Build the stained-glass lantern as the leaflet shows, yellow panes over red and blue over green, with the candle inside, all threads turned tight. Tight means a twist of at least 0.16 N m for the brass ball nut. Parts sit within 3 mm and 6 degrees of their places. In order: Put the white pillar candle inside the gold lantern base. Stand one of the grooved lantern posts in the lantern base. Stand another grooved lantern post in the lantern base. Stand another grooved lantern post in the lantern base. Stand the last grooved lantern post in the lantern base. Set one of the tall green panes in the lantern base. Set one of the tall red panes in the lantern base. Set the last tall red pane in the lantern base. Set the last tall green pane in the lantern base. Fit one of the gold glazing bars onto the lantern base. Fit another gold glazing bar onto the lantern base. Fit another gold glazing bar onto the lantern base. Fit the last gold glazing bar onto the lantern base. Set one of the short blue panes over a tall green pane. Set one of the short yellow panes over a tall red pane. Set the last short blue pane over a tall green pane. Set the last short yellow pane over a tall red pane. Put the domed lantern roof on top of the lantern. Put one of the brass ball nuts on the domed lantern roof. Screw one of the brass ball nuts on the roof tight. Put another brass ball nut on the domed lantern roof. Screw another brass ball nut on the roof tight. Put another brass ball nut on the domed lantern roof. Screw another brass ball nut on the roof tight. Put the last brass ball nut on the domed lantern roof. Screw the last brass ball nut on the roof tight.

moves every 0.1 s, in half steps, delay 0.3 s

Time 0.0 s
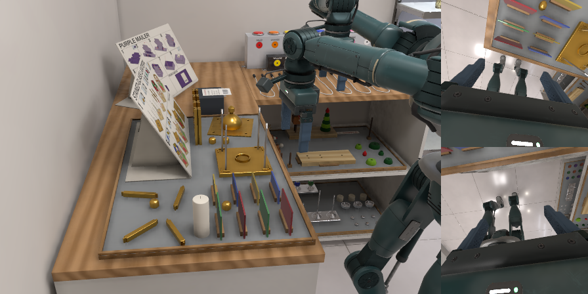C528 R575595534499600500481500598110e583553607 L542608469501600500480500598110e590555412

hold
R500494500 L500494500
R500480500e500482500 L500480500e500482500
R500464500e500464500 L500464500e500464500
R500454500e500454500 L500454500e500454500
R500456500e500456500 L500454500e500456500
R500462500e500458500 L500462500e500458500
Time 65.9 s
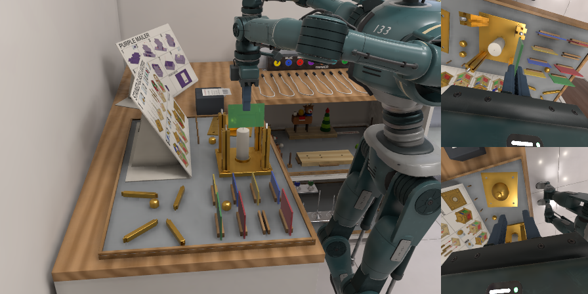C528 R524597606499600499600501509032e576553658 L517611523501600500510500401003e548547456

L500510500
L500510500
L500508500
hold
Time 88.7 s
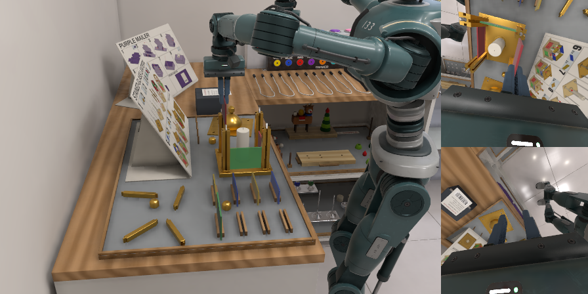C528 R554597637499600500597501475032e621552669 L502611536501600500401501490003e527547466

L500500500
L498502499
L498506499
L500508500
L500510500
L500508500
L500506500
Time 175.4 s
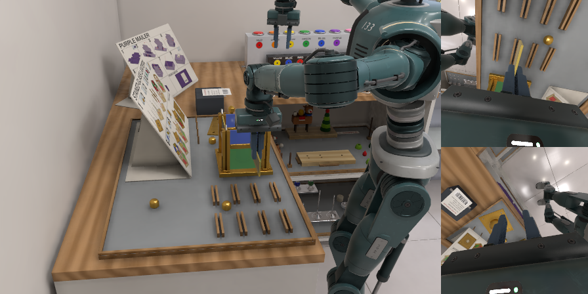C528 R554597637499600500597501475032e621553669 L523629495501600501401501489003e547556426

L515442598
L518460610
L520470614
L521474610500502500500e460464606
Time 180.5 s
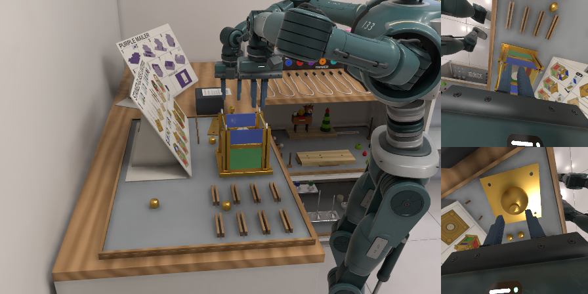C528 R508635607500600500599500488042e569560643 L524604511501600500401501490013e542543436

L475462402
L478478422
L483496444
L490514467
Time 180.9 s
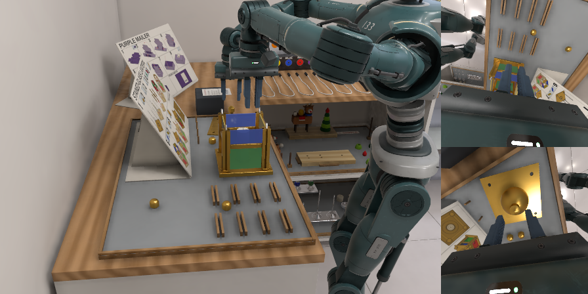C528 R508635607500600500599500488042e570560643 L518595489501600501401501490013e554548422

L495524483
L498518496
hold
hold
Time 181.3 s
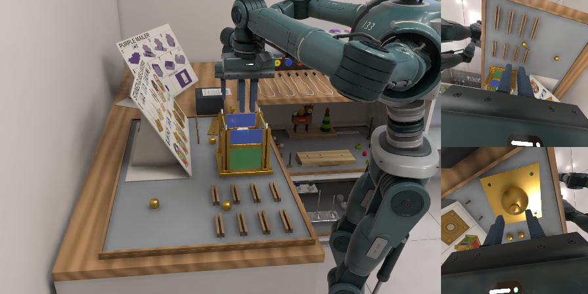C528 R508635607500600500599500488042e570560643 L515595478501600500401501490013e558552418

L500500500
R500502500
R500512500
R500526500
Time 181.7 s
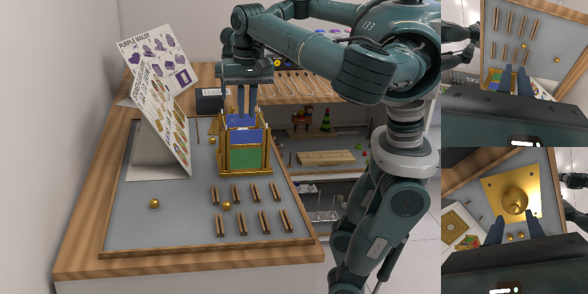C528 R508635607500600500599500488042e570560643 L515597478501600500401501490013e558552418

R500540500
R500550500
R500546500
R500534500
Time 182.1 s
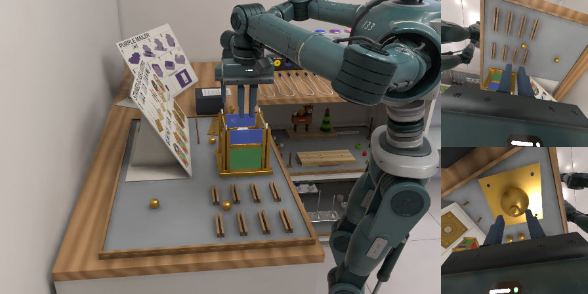C528 R508638607500600500599500488042e569562643 L515597478501600500401501490013e558552418

R498518499
R500506500
hold
hold
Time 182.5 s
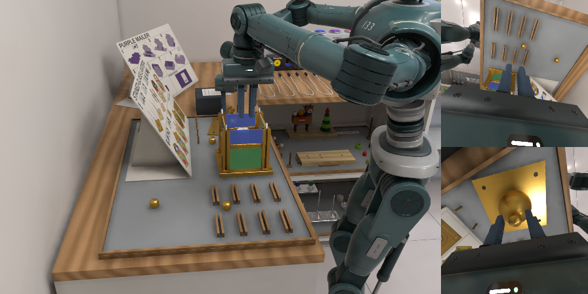C528 R508647607500600500599500488042e568566642 L515597478501600500401501490013e558552418

hold
R500500500500500500460
R500500500500500500460
R500500500500500500460
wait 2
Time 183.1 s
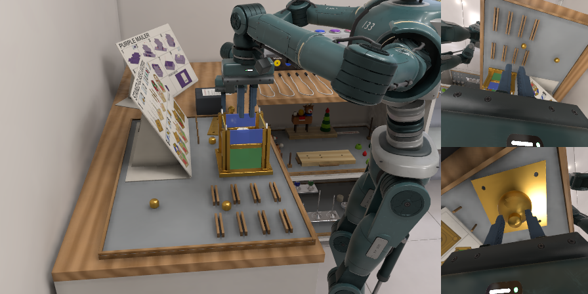C528 R508647607500600500599500488032e568567641 L515597478501600500401501490013e558552418

hold
R500496500
R500482500
R500460500
R500426500
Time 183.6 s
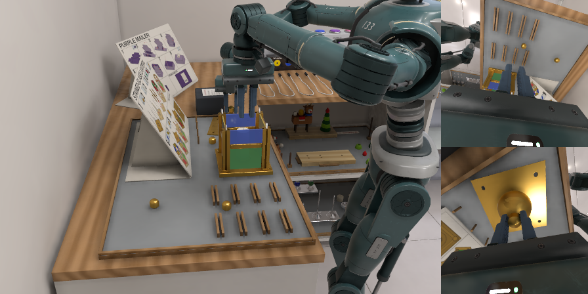C528 R508647607500600500599500488023e568567641 L515597478501600500401501490013e558552418

R498402499e511446506
R498412499 Le503492500
R500442500
R502472501
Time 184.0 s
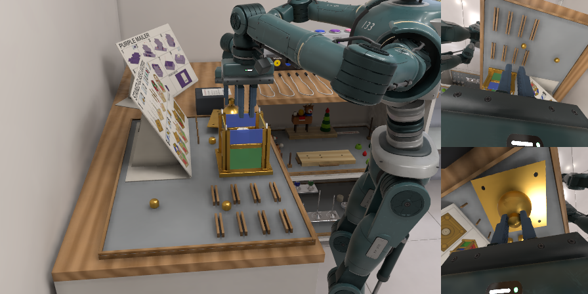C528 R508633607500600500599500488023e570560643 L515597478501600500401501490013e558552418

R500490500
hold
hold
R500484500
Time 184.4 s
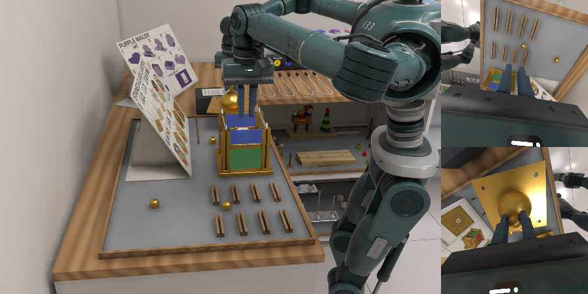C528 R508626607500600500599500488023e571555643 L515597478501600500401501490013e558551418

R501464498
R501432488
R503410470500498500500
R507412439500494500500
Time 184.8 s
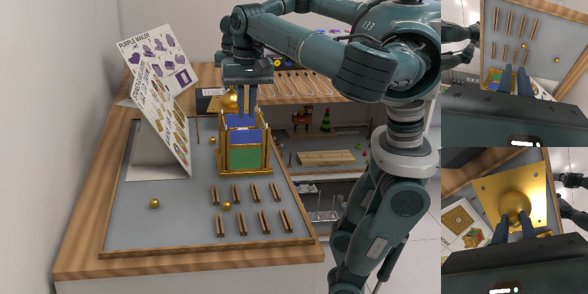C528 R508623607500600500599500488023e571554643 L515597478501600500401501490013e558551418

R509428413500492500500
R511452392500490500500
R514470381500490500500
R517480378500488500500
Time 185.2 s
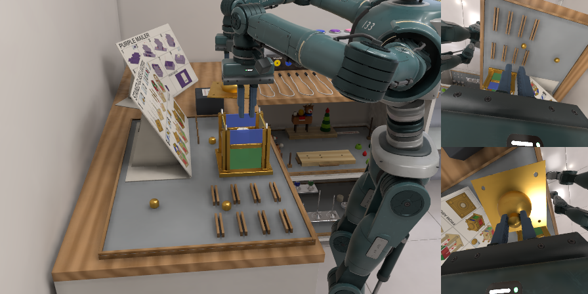C528 R509606595500600500600500492023e569546638 L515597478501600500401501490013e558551418

R515480377500488500500e468478424
R514480379500490500500
R514480379499490502500
R513482386499488502500
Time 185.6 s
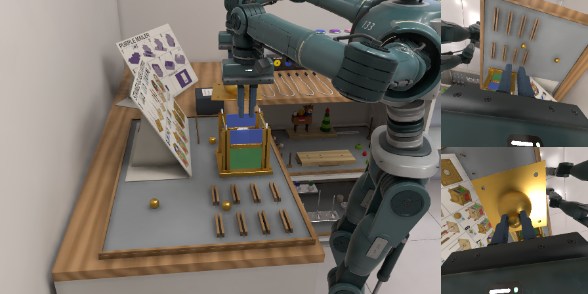C528 R511601573500600500600500499023e564544628 L515597478501600500401501490013e558551418

R512488397500490500500
R510506422500494500500
R507526449499496502500
R502536478
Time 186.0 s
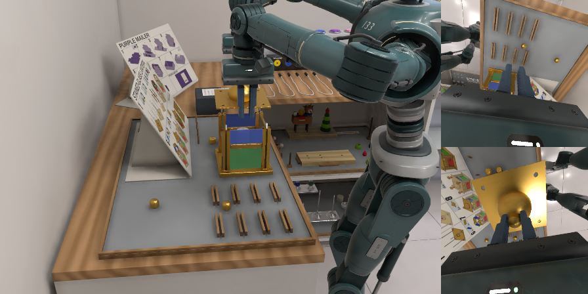C528 R514597548500600500600500507023e558540611 L515597478501600500401501490013e558551418

R501536496
R500522500
hold
hold
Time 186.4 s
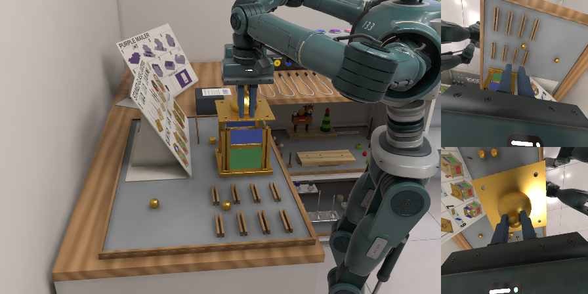C528 R515604539499600500600501509023e555544601 L515597478501600500401501490013e558551418

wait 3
R502498501
R502500501
R502504501
R500506500
R500506500
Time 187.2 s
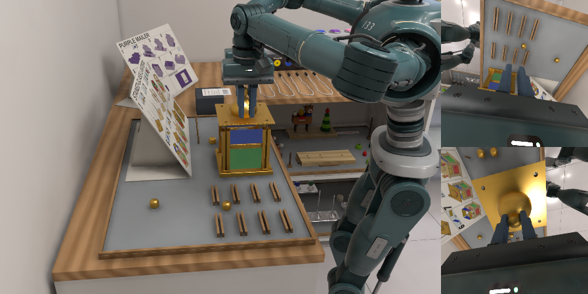C528 R515605539499600500600501509023e555544601 L515597478501600500401501490013e558551418

R500506500500498500500
R500508500
R500508500
R500508500
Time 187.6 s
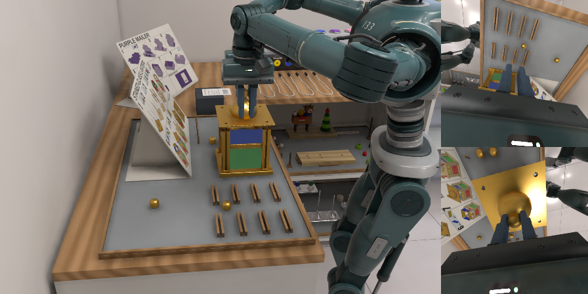C528 R515607539499600500600501510023e554545602 L515597478501600500401501490013e558551418

R500508500
R500508500
R502508501
hold
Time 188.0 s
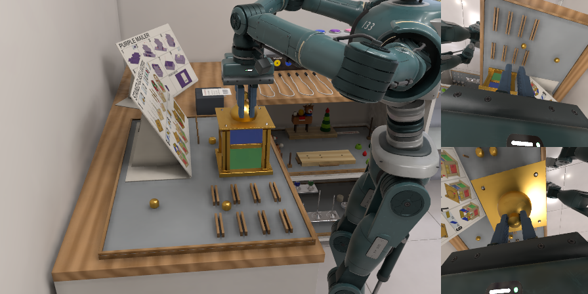C528 R515608539499600500599501510023e554546602 L515597478501600500401501490013e558551418

R500500500
hold
R500500500500500500500
hold
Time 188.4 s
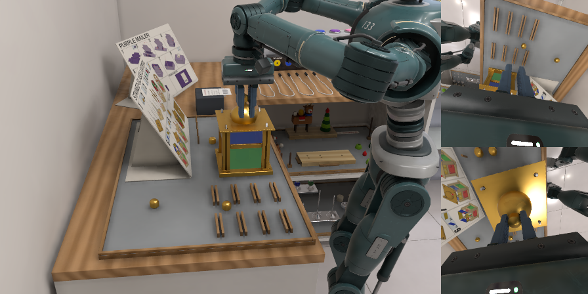C528 R515610539499600500599501510023e554547602 L515597478501600500401501490013e558551418

R500502500500500500513
hold
hold
hold
R500492500
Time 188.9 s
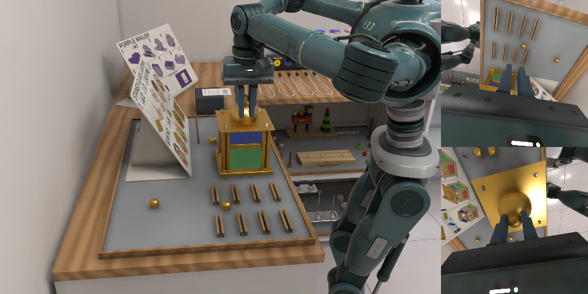C528 R515611539500600500599500510035e554547602 L515597478501600500401501490013e558551418

R500476500
R499456502
R499438502500498500500
R493440509500486500500
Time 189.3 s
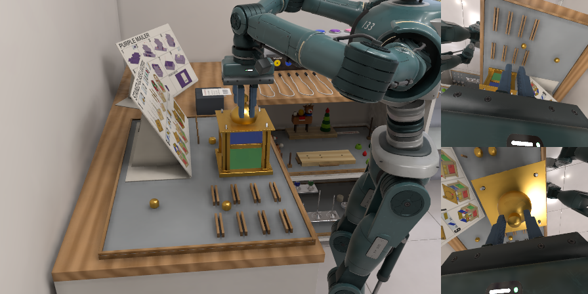C528 R515608539500600500599500510036e554546602 L515597478501600500401501490013e558551418

R484466523500470500500
R471502541500448500500
R460536558500426500500
R451556569500412500500e496540538
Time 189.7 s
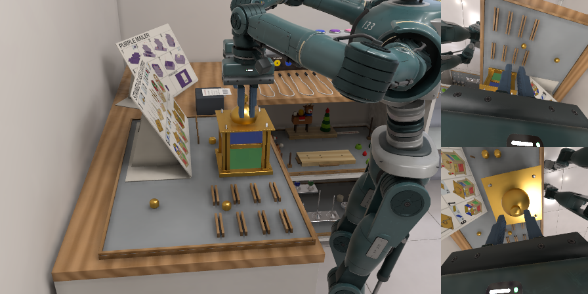C528 R514598541499600500598501521036e556542603 L515597478501600500401501490013e558551418

R446562575500404500500e495542532
R445564576500400500500
R448568576500398500500
R452572571500406500500
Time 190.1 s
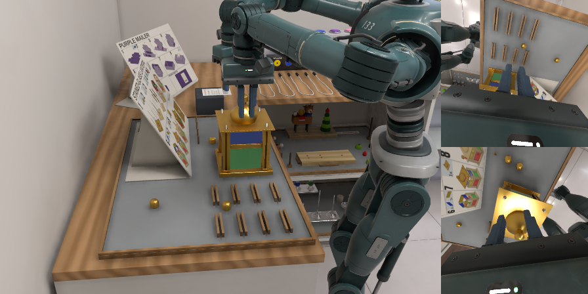C528 R505606553499600500575501566036e555548608 L515597478501600500401501490013e558551418

R459578559500422500500
R470584542502442501500
R479586527502460501500
R489584514502478501500
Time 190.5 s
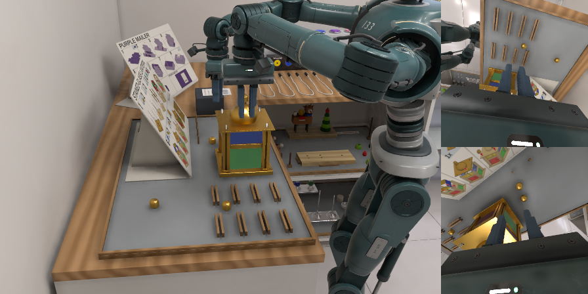C528 R494623570500600499509501600036e554561613 L515597478501600500401501490013e558551418

R495584506
R499574502
R501556498
R501532498
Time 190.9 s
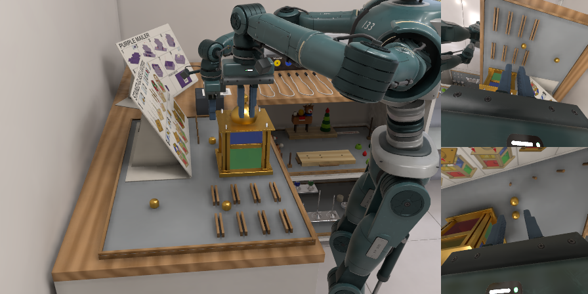C528 R491641574500600500490500600036e553572612 L515597478501600500401501490013e558551418

R500512500
hold
hold
R500500500
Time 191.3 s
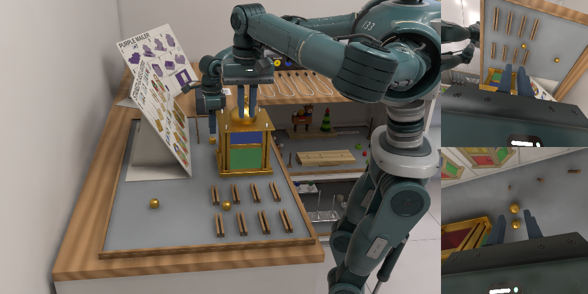C528 R491650574500600500490500600036e553576610 L515597478501600500401501490013e558551418

hold
R500506500
R500516500
R500530500
R498544499
R500546497500498500500
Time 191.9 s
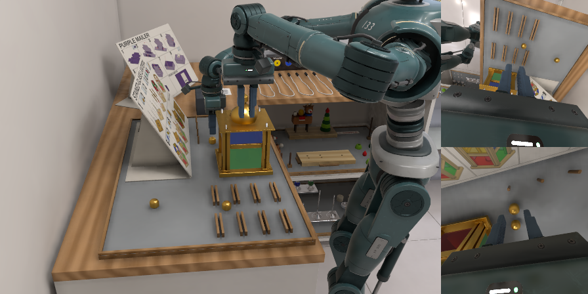C528 R491651574500600500490500600036e553577610 L515597478501600500401501490013e558551418

R500536500
R499522502
R500510500
hold
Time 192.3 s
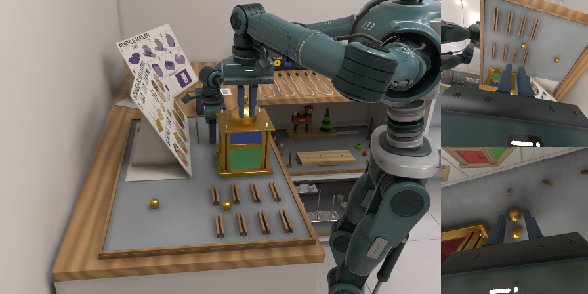C528 R491660574500600500490500599036e554582607 L515597478501600500401501490013e558551418

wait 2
R500498500500500500483
hold
R500500500
hold
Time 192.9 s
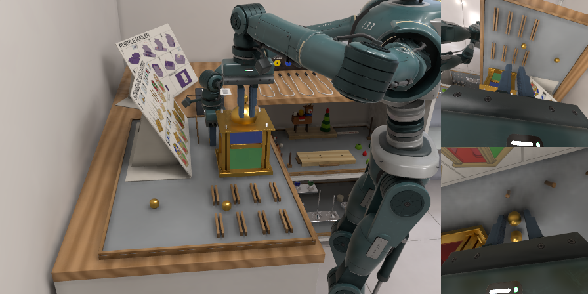C528 R491661574500600501490499599036e554583607 L515597478501600500401501490013e558551418

hold
hold
R500492500500500500493
R500474500500500500504
R499444502
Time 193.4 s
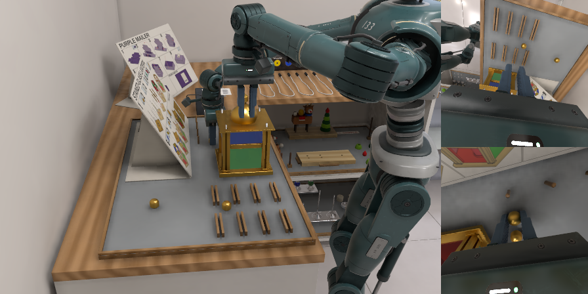C528 R491661574500600500490500599023e554583607 L515597478501600500401501490013e558551418

R499414502
R500410500
R501432498
R500462500
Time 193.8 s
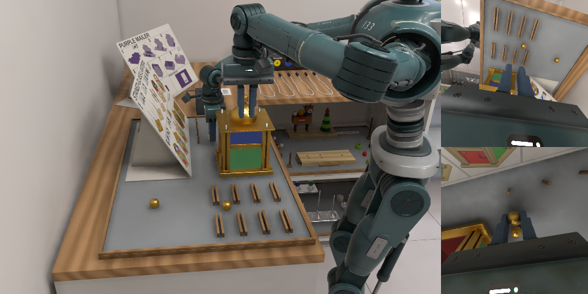C528 R491655574500600500490500599023e553579609 L515597478501600500401501490013e558551418

R500484500
hold
hold
hold
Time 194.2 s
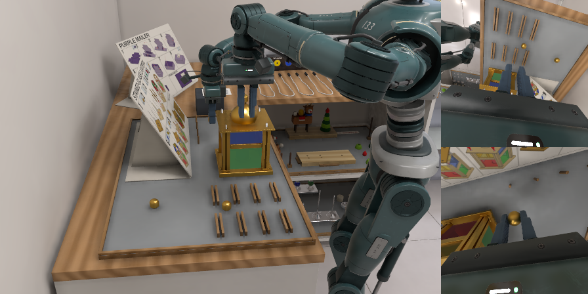C528 R491640574500600500490500599023e553571612 L515597478501600500401501490013e558551418

R500486500
R502468497
R507440485500496500500
R512422469498490499500
R519414446500480500500e496448482
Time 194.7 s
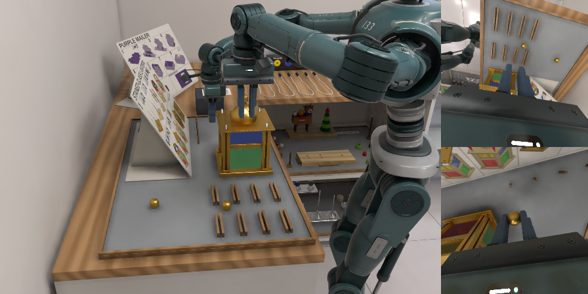C528 R491638574500600500490500599023e553569612 L515597478501600500401501490013e558551418

R528420428500474500500
R531436425500474500500
R526454434498478499500
R518482451500484500500
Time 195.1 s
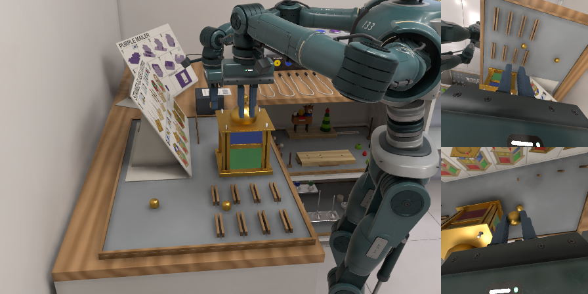C528 R494622566499600500479500598023e553560610 L515597478501600500401501490013e558551418

R512506469500490500500
R505524487
R502530497
R500522500
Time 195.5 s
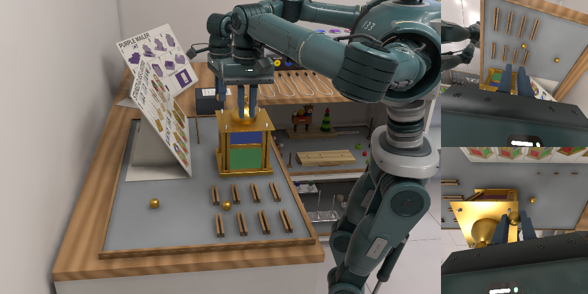C528 R499614554499600500466500594023e553557605 L515597478501600500401501490013e558551418

hold
hold
hold
hold
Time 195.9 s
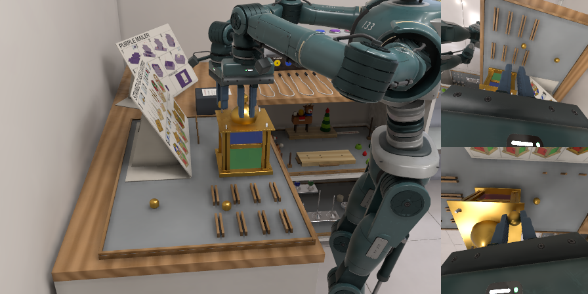C528 R499619552500600500465500594023e552559604 L515597478501600500401501490013e558551418

hold
R498502499
R498506499
R500510500
R500510500
R500510500
R500510500
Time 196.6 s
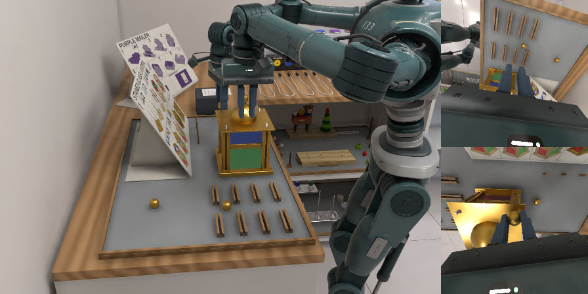C528 R499620552500600500465500594023e552560604 L515597478501600500401501490013e558551418

R500510500
hold
R500500500
hold
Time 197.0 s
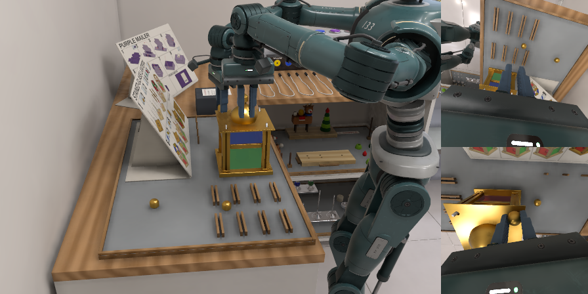C528 R499622552500600500465500594023e552561604 L515597478501600500401501490013e558551418

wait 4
R500500500500544500500
R500500500500586500500
R500500500500606500500
R500500500500606500500
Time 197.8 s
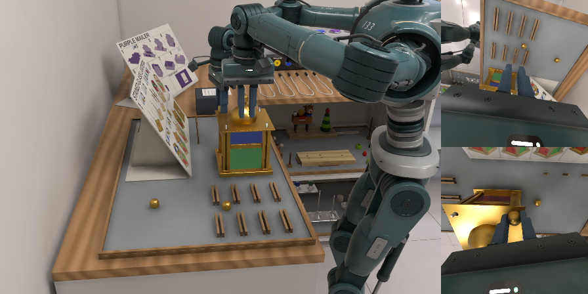C528 R499622552500600500468500595023e552561604 L515597478501600500401501490013e558551418

R500500500500606500500
R500500500500608500500
R500500500500608500500
R500500500500608500500
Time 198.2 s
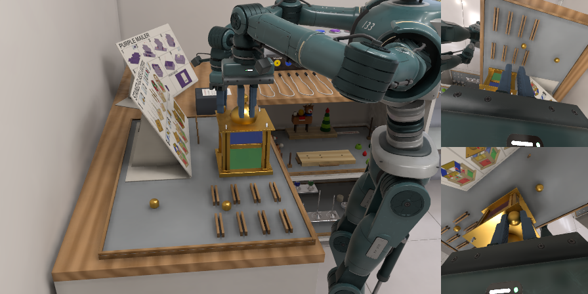C528 R499622552500600500542500591023e552560604 L515597478501600500401501490013e558551418

R500500500500608500500
R500500500500606500500
R500500500500606500500e501486496
R500500500500608500500
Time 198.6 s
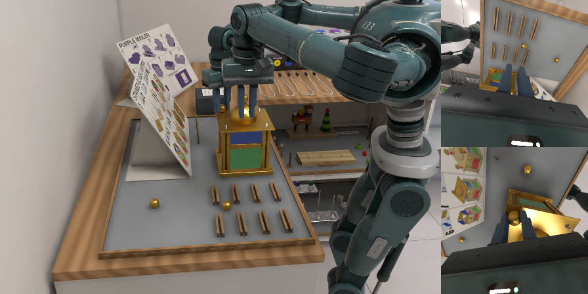C528 R499622552500600500594500534023e552559603 L515597478501600500401501490013e558551418

R500500500500608500500
R500500500500608500500
R500500500500608500500
R500500500502606501500
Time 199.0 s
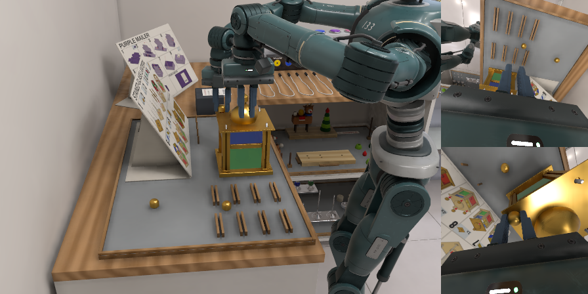C528 R499622552500600500591500458023e552557603 L515597478501600500401501490013e558551418

R500500500502606501500
R500500500500608500500
R500500500502608501500
R500500500502608501500
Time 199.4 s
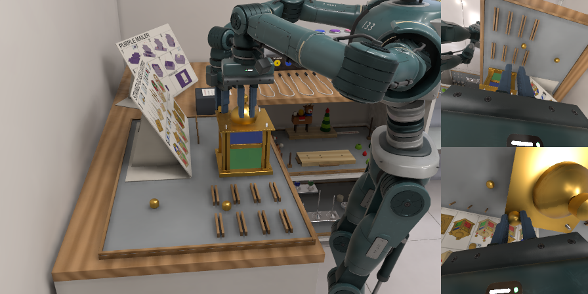C528 R499622552500600500535500406023e552555602 L515597478501600500401501490013e558551418

R499500502502606501500
R499500502502606501500
R499500502502608501500e505482494
R499500502502608501500
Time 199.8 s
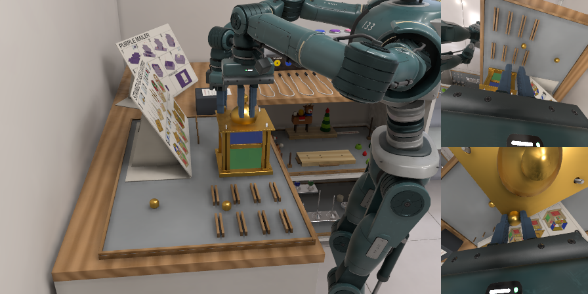C528 R499622552500600500467500405023e553554602 L515597478501600500401501490013e558551418

R499500502502608501500
R499500502500608503500
R499500502500608503500
R499500502500600503500
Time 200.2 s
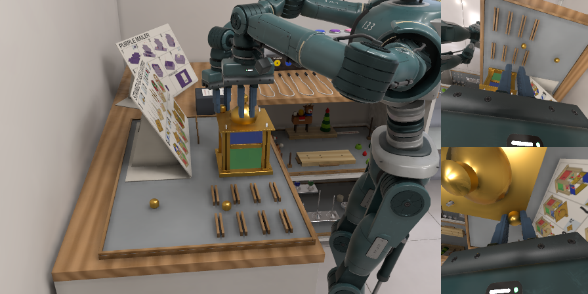C528 R499622552500600500406500465023e553550600 L515597478501600500401501490013e558551418

R499500502500564500500
R499500502500524500500
hold
hold
